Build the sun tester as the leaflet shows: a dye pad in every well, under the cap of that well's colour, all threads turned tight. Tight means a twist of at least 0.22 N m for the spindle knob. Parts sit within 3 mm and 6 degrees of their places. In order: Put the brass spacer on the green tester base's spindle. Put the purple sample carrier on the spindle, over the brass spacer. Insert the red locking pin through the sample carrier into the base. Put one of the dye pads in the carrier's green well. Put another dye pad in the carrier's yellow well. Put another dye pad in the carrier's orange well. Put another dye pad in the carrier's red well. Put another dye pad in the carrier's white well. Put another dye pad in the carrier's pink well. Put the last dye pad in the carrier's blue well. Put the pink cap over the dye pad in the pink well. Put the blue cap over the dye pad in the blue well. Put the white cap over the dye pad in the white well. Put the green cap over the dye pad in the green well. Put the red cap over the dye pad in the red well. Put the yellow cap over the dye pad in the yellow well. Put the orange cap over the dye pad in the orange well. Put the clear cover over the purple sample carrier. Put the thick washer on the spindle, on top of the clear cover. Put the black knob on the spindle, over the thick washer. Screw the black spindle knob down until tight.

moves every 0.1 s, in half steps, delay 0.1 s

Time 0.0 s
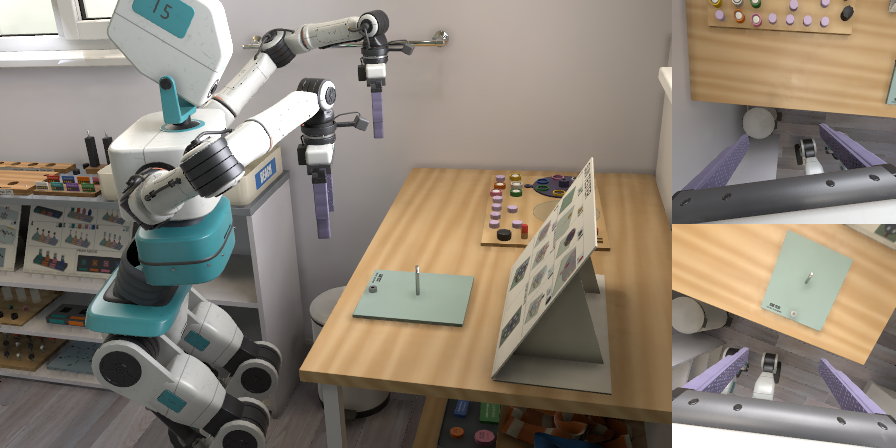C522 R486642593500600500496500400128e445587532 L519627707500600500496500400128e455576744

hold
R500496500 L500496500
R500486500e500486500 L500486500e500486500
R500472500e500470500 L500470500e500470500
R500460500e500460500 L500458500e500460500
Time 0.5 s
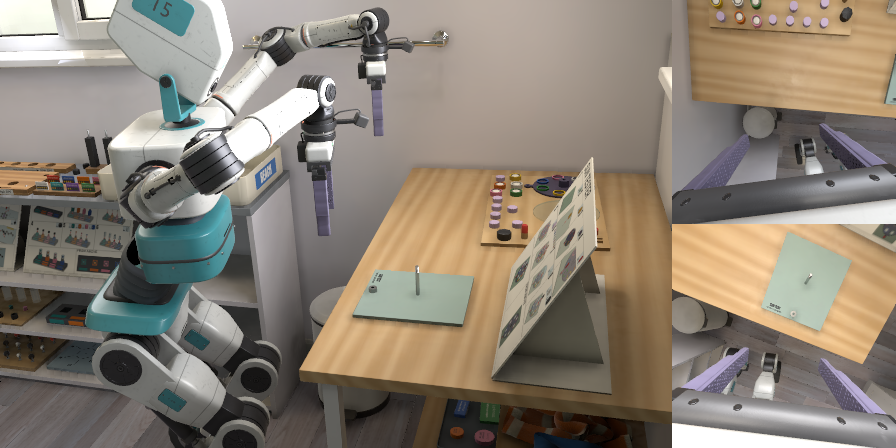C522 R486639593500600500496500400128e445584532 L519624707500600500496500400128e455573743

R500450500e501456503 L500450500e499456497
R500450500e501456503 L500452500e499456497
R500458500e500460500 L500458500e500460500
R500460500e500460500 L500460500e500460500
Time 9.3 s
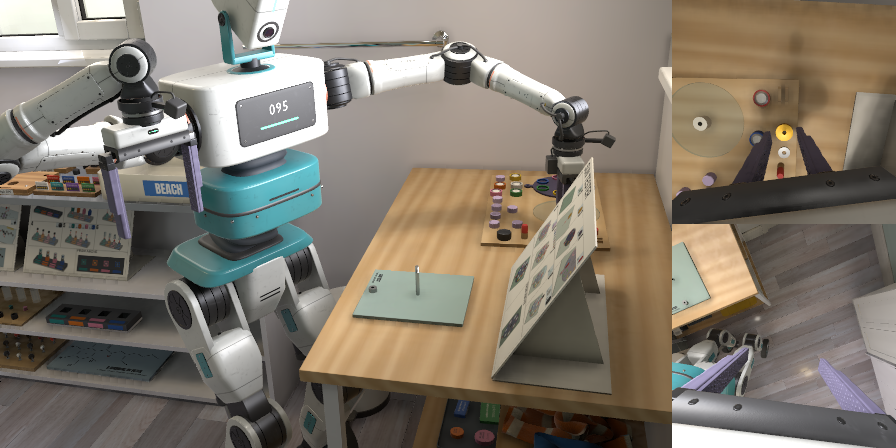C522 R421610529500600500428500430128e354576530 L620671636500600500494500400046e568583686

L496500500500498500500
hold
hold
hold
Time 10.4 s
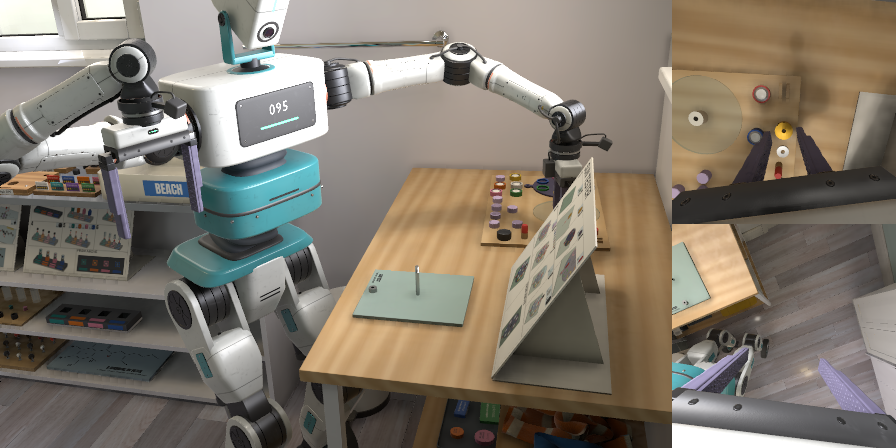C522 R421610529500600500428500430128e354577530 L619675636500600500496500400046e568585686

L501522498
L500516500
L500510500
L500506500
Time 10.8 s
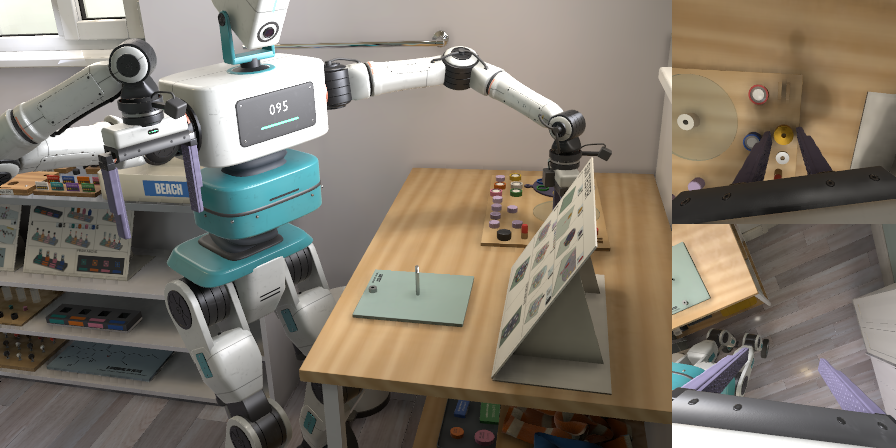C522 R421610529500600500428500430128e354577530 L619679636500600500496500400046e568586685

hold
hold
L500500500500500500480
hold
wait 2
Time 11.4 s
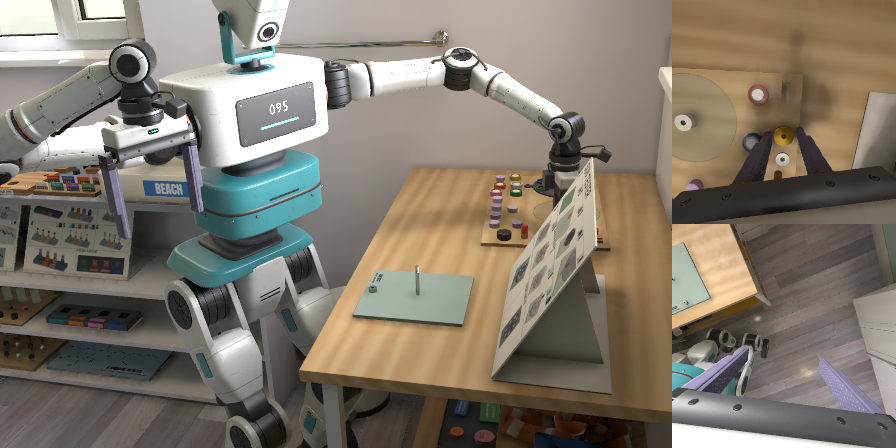C522 R421610529500600500428500430128e354577530 L619680636500600500496500400046e568586685

hold
hold
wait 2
L498482499
L495462497
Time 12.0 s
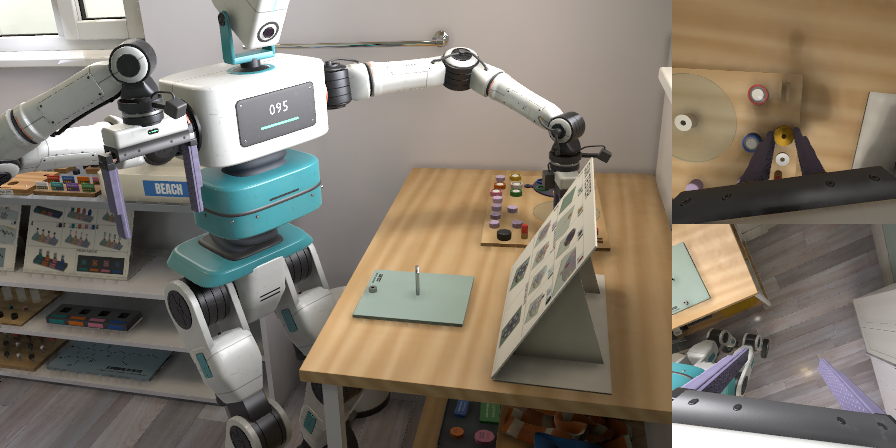C522 R421610529500600500428500430128e354577530 L619679636500600500496500400034e568586685

L487444491
L475434484e494466513
L454436472
L433446459
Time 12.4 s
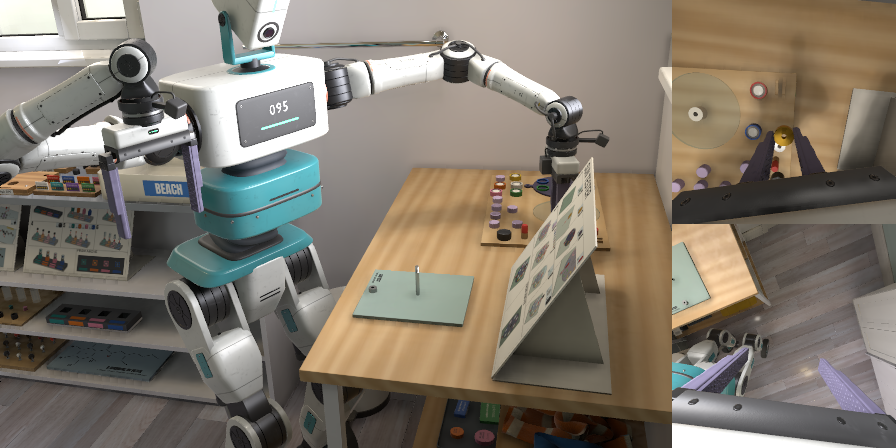C522 R421610529500600500428500430128e354577530 L615667633501600500496500400034e567580689

L422464452
L417480448
L415490447
L413496446
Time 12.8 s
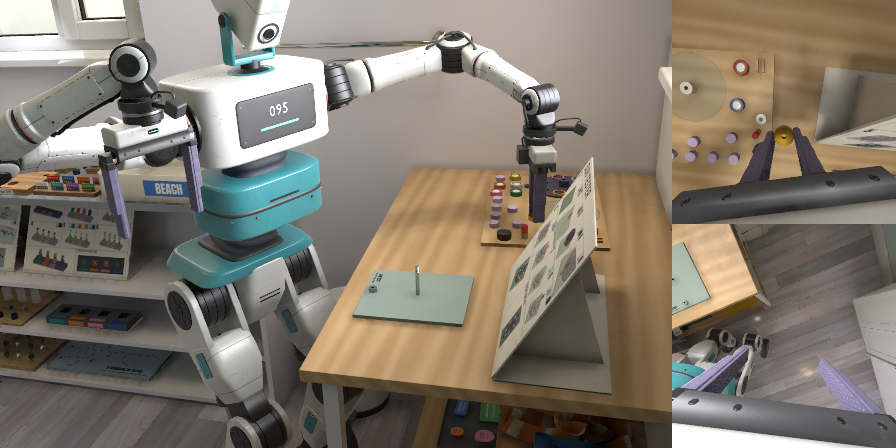C522 R421610529500600500428500430128e354577530 L600660624501600500496500400034e566577689

L413498446e504484472
L412500448e504482464
L413500446
L413502446
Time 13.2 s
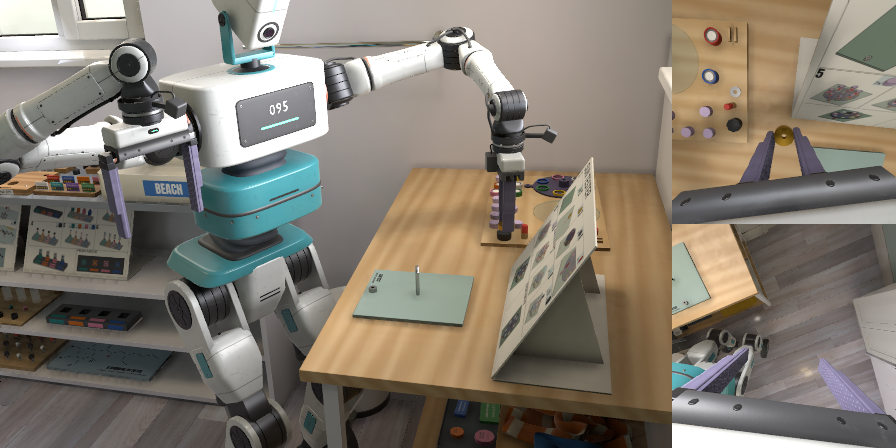C522 R421610529500600500428500430128e354576530 L580659612501600500496500400034e567574684

L413500446
L412500448
L413498446e496484436
L415500447e492482431
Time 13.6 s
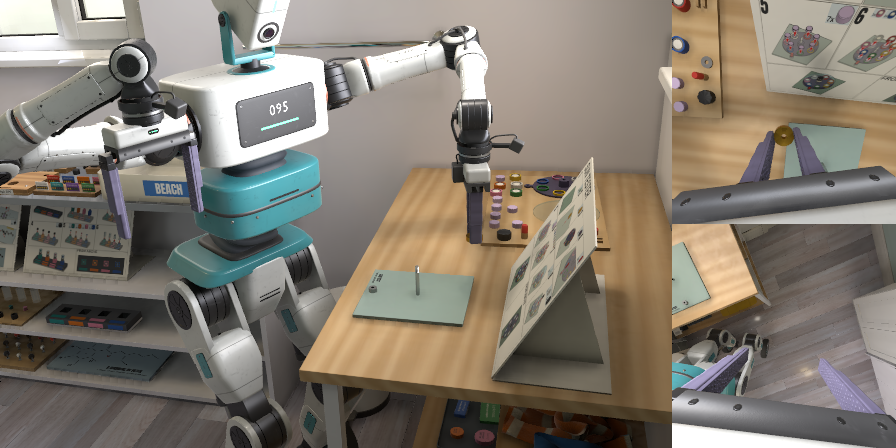C522 R421610529500600500428500430128e354577530 L561659600501600500496500400034e568572672

L420500451e490488434
L428500456e489492440
L442498465
L455498473
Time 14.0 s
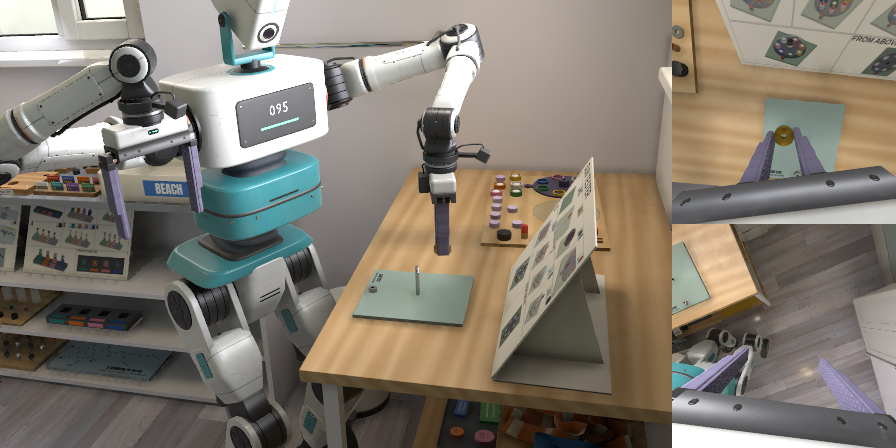C522 R421610529500600500428500430128e354577530 L543660589501600500496500400034e565569657

L470500483
L485500490
L494500494
hold
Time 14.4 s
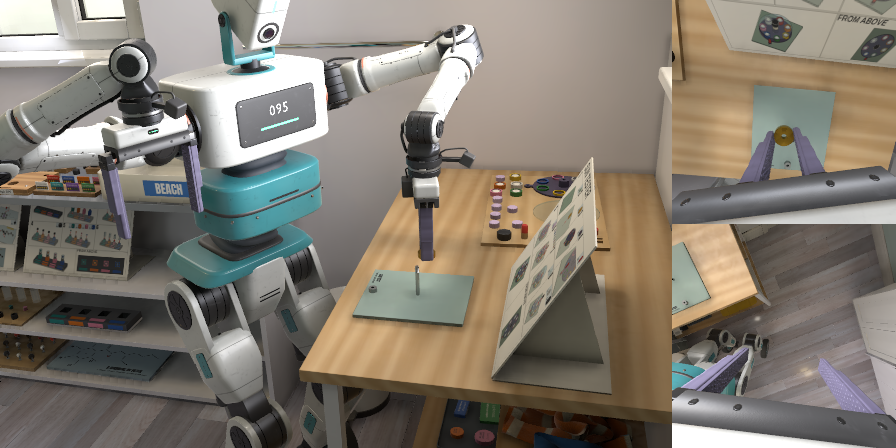C522 R421610529500600500428500430128e354577530 L536660585500600500496500400034e564568650

hold
hold
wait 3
L492500497
L484502492
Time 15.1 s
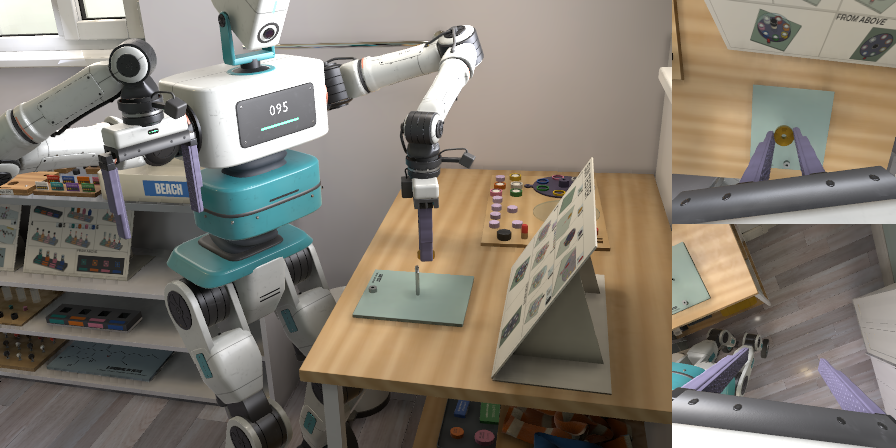C522 R421610529500600500428500430128e354577530 L535660584500600500496500400034e564568650

L479506489
L480508487
L487506491
L493506496
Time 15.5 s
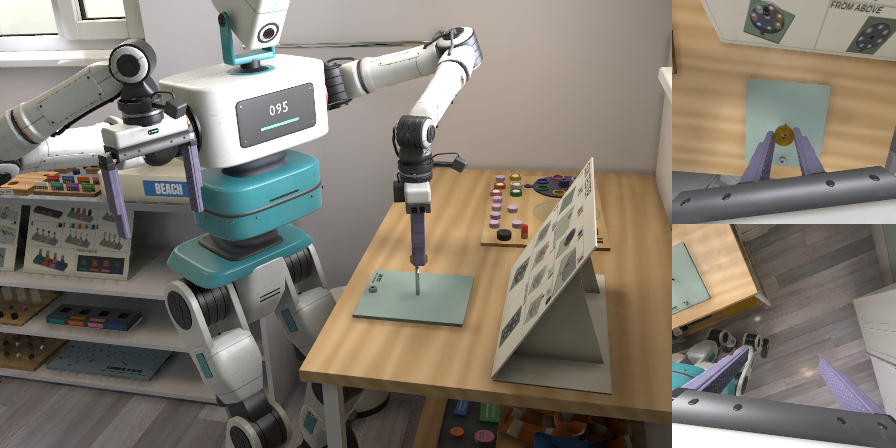C522 R421610529500600500428500430128e354577530 L532661582500600500496500400034e562569646

hold
L500504500
L500506500
L500506500
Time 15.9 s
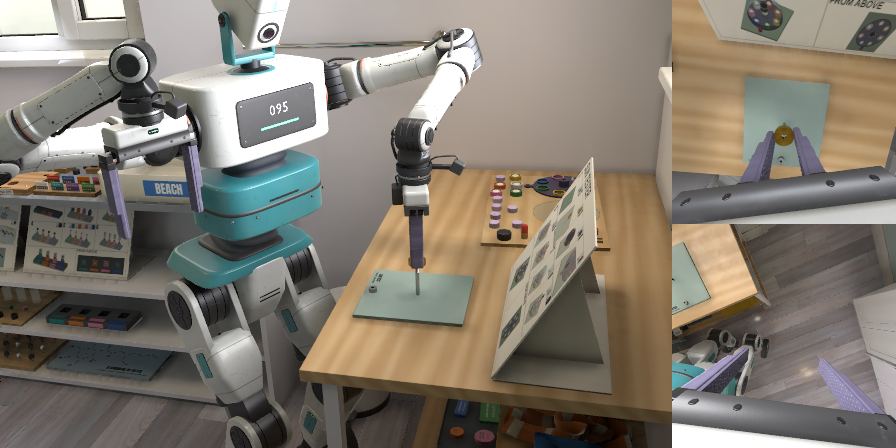C522 R421610529500600500428500430128e354577530 L531662582500600500496500400034e562570645

L500506500
L500508500
L500514500
L500518500
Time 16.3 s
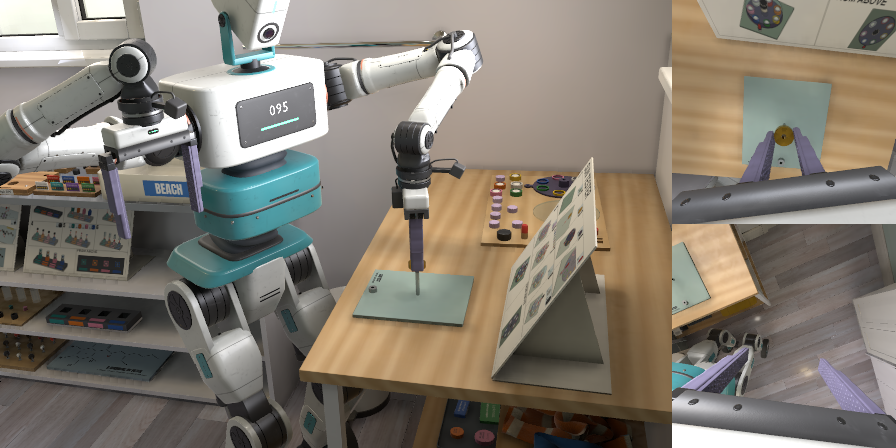C522 R421610529500600500428500430128e354577530 L531664582500600500496500400034e562571645

L500528500
L500536500
L500542500
L500544500e499516487
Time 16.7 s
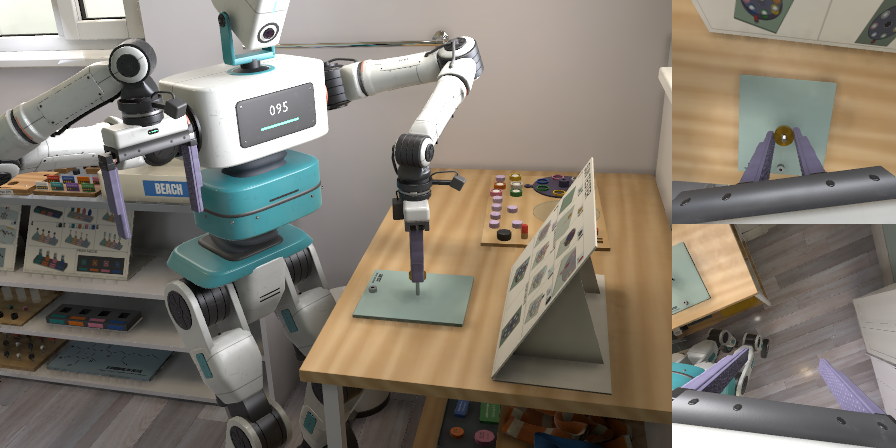C522 R421610529500600500428500430128e354577530 L531671582500600500496500400034e563573644

L500538500
L500528500
L500518500
L500512500
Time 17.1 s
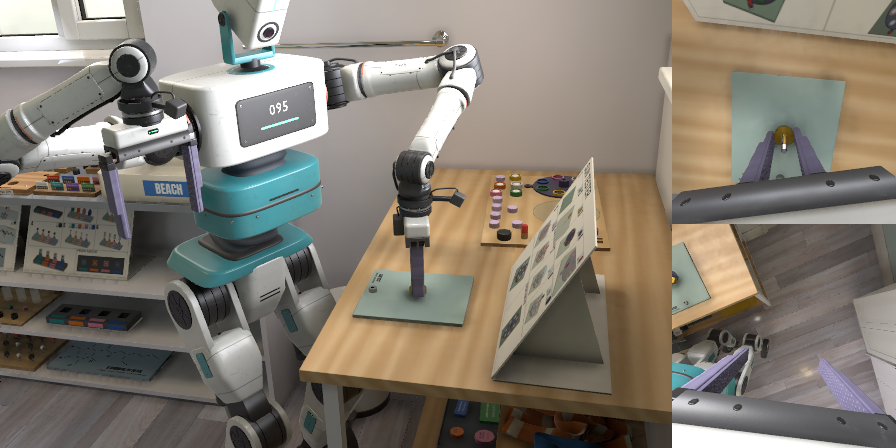C522 R421610529500600500428500430128e354577530 L531679582500600500496500400034e562578641

hold
hold
L500500500500500500510
hold
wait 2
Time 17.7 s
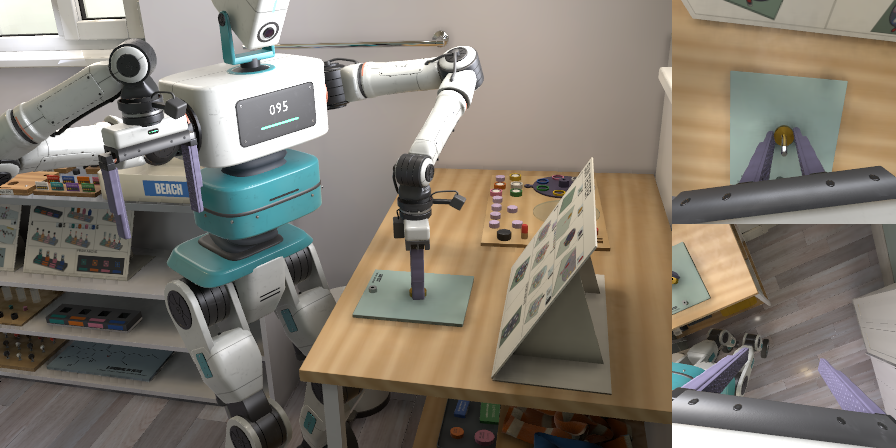C522 R421610529500600500428500430128e354577530 L531680582500600500496500400036e562578641

hold
hold
L500496500
L500482500
L500462500
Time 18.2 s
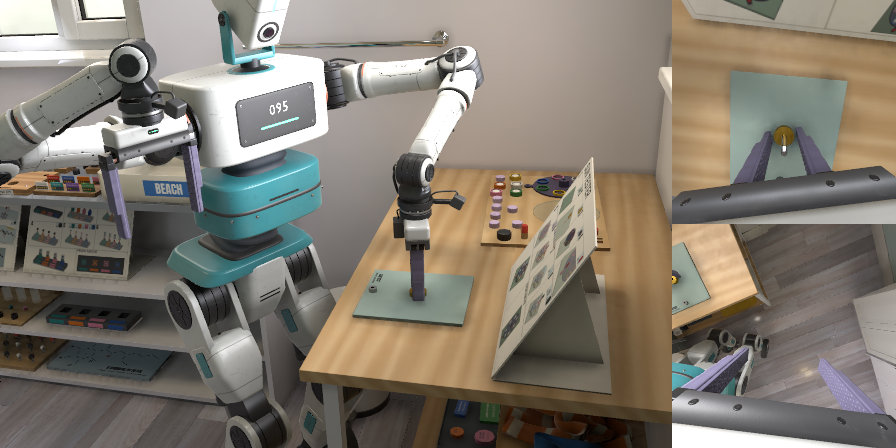C522 R421610529500600500428500430128e354577530 L531679582500600500496500400044e562577641

L500440500
L504426505
L516420520500498500500
L532422539501496498494e507456559
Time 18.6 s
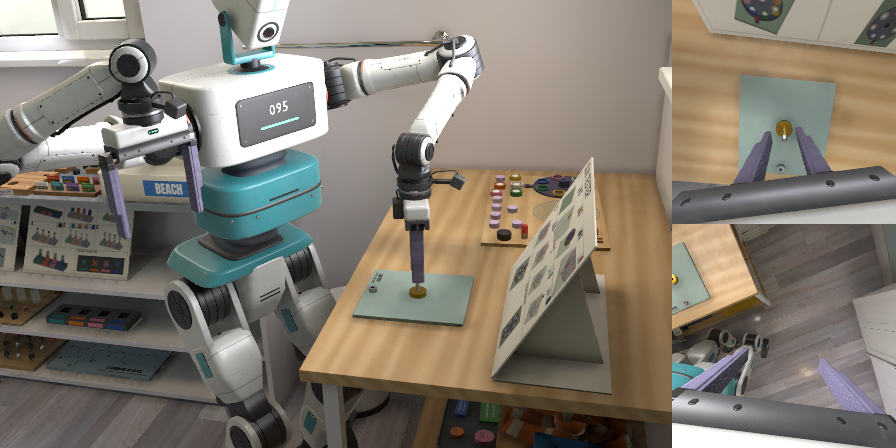C522 R421610529500600500428500430128e354577530 L531667582500600500496500400044e563572645

L547442559500496496500
L559464571500496496500
L566482578502494497500
L568492579502494494500
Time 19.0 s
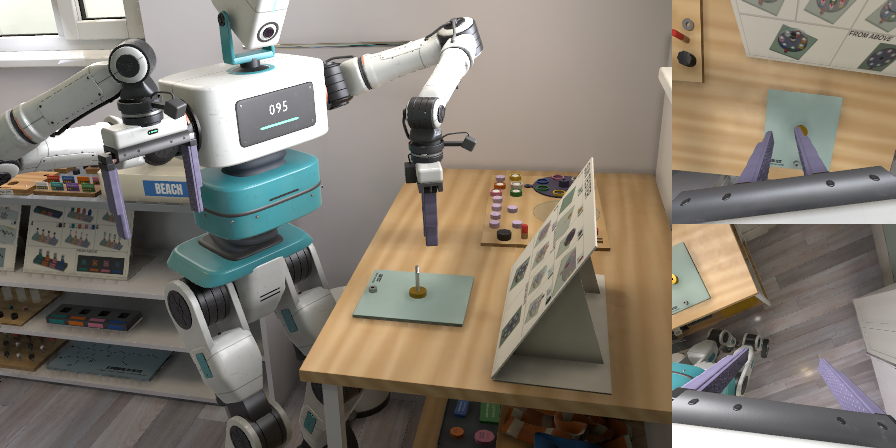C522 R421610529500600500428500430128e354577530 L541654594503600499499499400038e565565662

L567498581503494492500e500510593
L567500581502494494500e492512593
L568500582502494494500
L568500582502494494500
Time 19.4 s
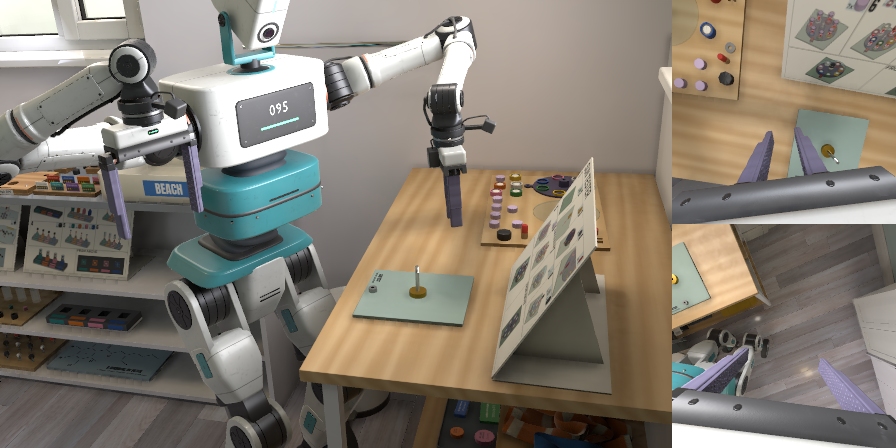C522 R421610529500600500428500430128e354577530 L558653614507600499504499400038e565570690

L568502579502494494500
L569502581503494492500
L568500582504494493500
L568500582503494495500
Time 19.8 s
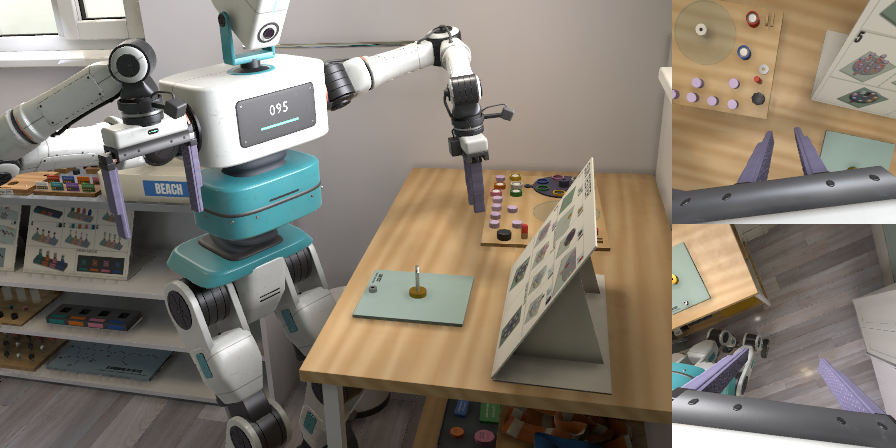C522 R421610529500600500428500430128e354577530 L573653633512599500508499400038e559579709

L569500581502494494500
L571500582503494492500
L571498582503494492500
L569500581503494492500
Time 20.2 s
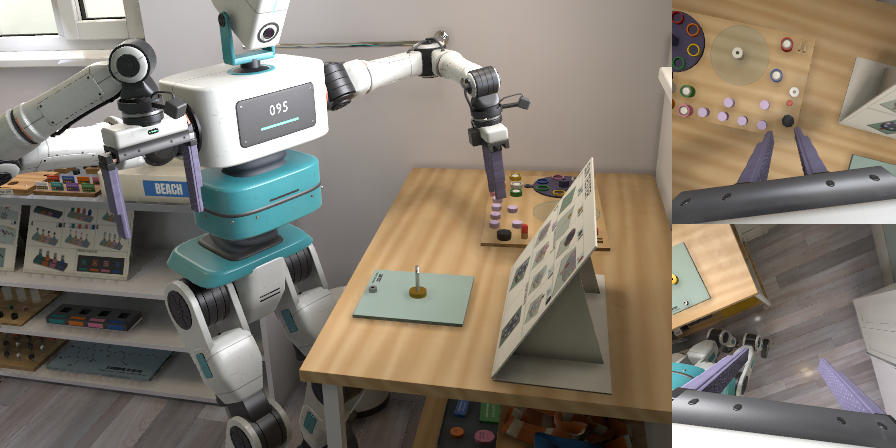C522 R421610529500600500428500430128e354577530 L587653649515599501512500401038e553586719

L568500582503494492500
L568500582502492494500
L569500581502492494500
L569500581503494492500
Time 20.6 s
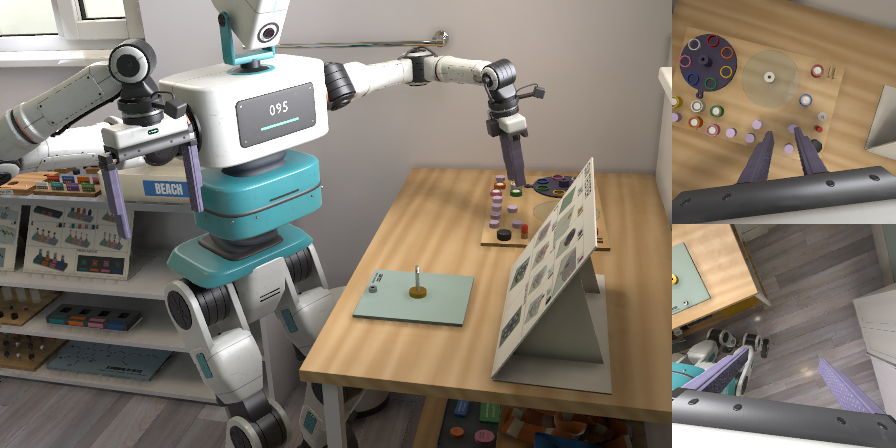C522 R421610529500600500428500430128e354577530 L604653669520598503518499402038e545593727

L569498581503494492500
L569498581503494492500e492512505
L567500581502494494500
L568500579502494494500
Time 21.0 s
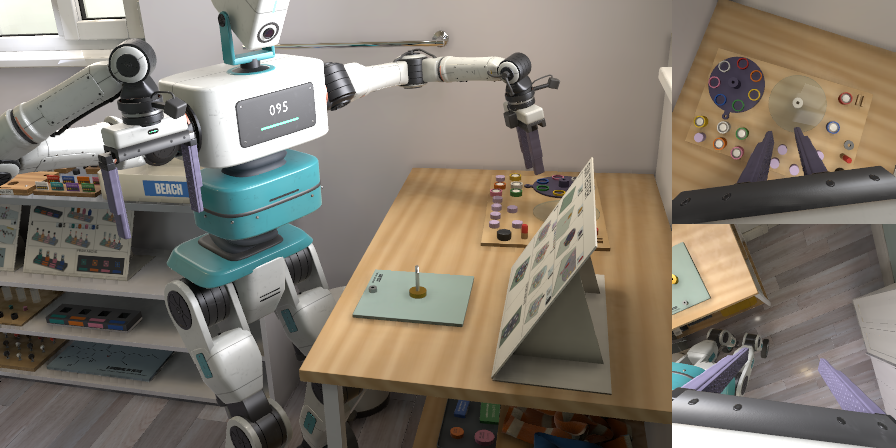C522 R421610529500600500428500430128e354577530 L617653685523597505522500402038e543595729

L569502581504494493500
L569502581504494493500
L569510578503494492500
L567520574503494492500
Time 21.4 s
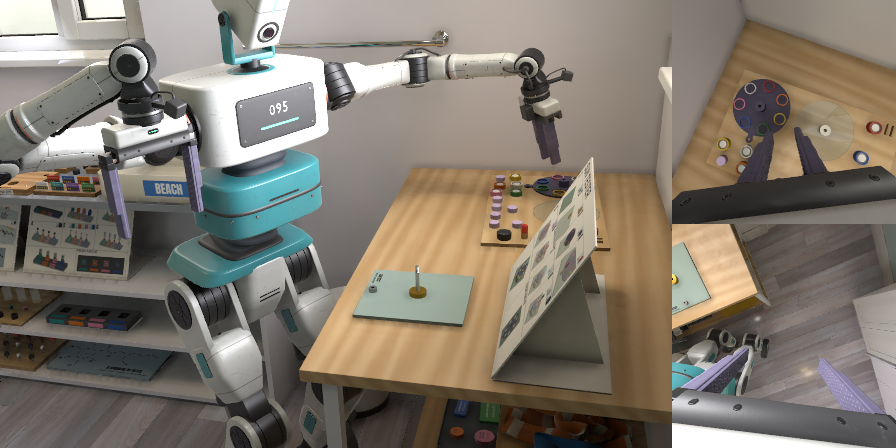C522 R421610529500600500428500430128e354577530 L632653703526596507526500403038e545593727

L558536566502494494500
L547548552502496494500
L532550532
L516544515
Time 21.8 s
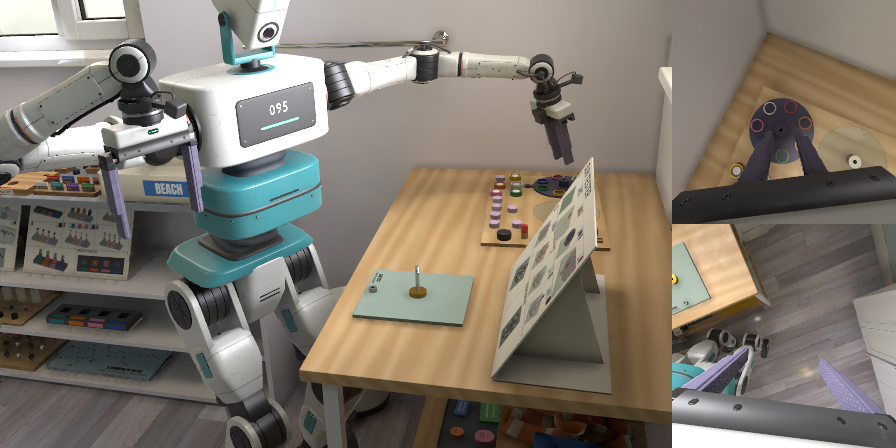C522 R421610529500600500428500430128e354577530 L645662719530595509530500405038e551589721

L507532504
L504518500
L503508499501498498500
hold
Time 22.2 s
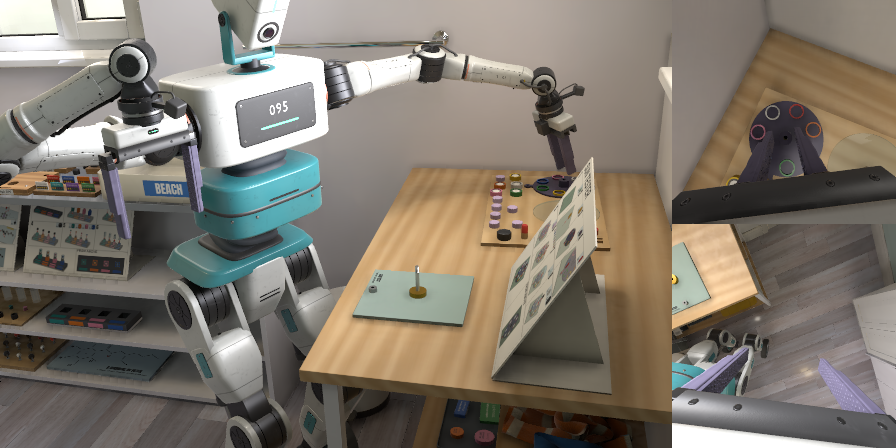C522 R421610529500600500428500430128e354577530 L647668721530595510530500405038e553589719

hold
hold
hold
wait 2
L498512499
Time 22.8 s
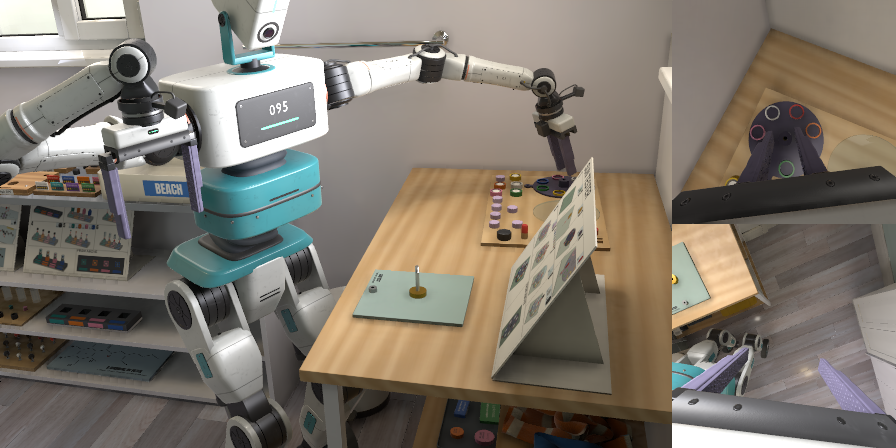C522 R421610529500600500428500430128e354577530 L647669720531595510531500405038e553589719

L498524499
L500528500
L501528498
L501524498
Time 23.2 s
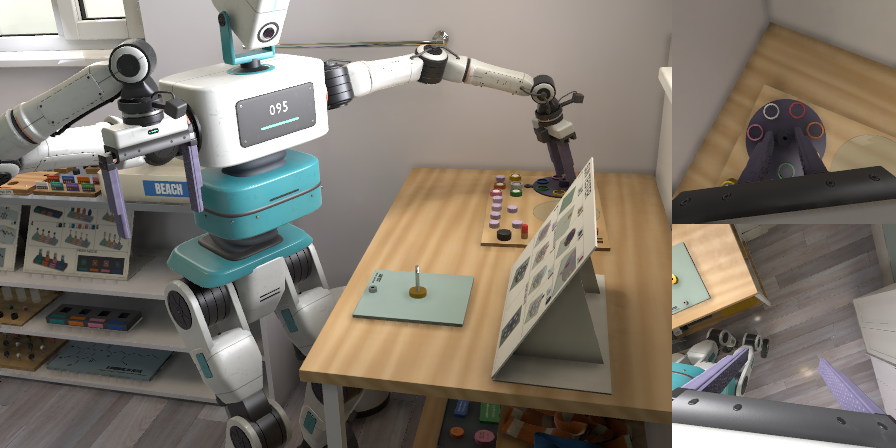C522 R421610529500600500428500430128e354577530 L647674720531595510531500405038e553589718

L500516500
L500510500
L500506500
hold
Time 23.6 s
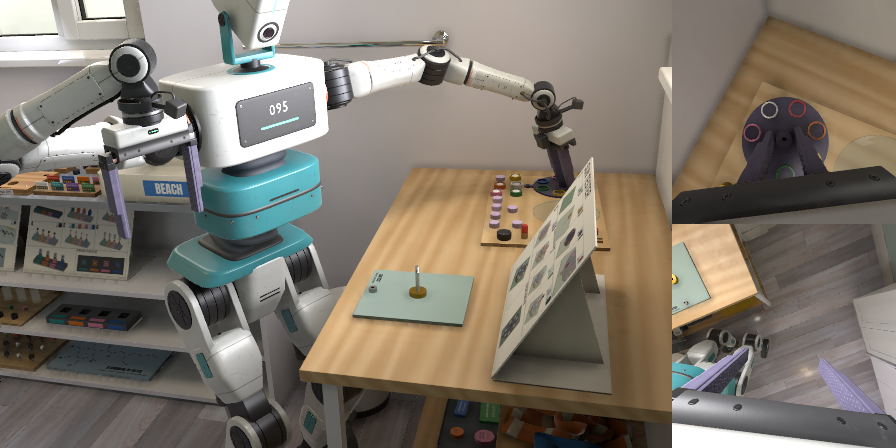C522 R421610529500600500428500430128e354577530 L647677720531595510531500405038e555589717

hold
L500500500500502500480
hold
hold
hold
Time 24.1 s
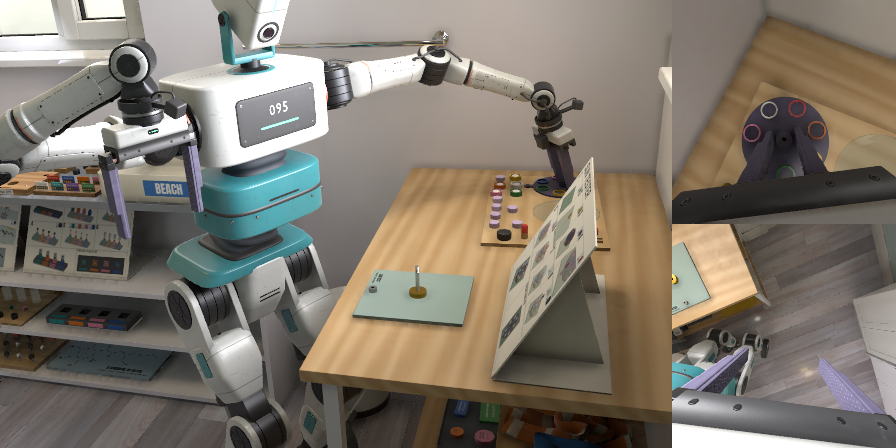C522 R421610529500600500428500430128e354577530 L647677720531595510530500405037e555590717

hold
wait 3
L498482499
L496462495
L488444485
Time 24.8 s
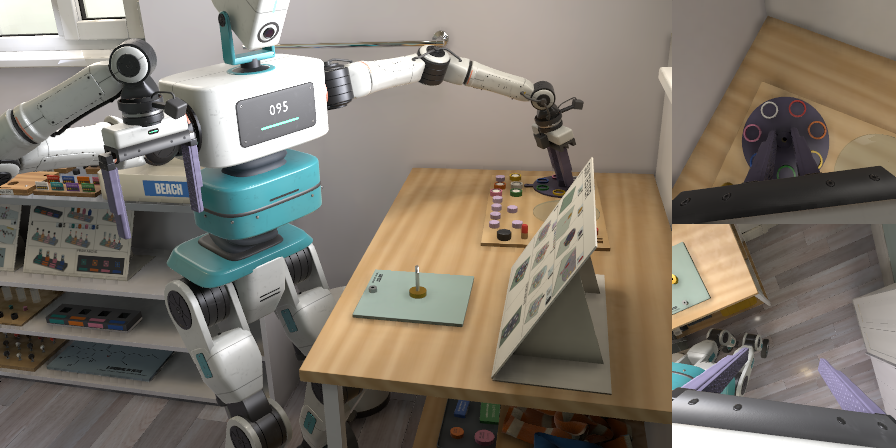C522 R421610529500600500428500430128e354577530 L646676720531595510530501405027e554589718

L480434473
L465436454
L452446438
L442464427
